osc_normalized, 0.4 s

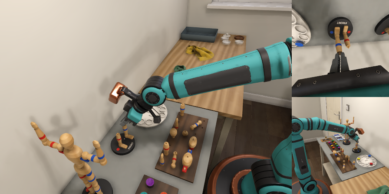R 680 180 139, 59 20 -78, -32 95 0, 5. Camera 324 562 679, 41 -66 -63, -88 -48 -7

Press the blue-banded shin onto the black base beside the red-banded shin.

[0.021, 0.011, -0.045, 0.000, 0.000, 0.000, 0.99]
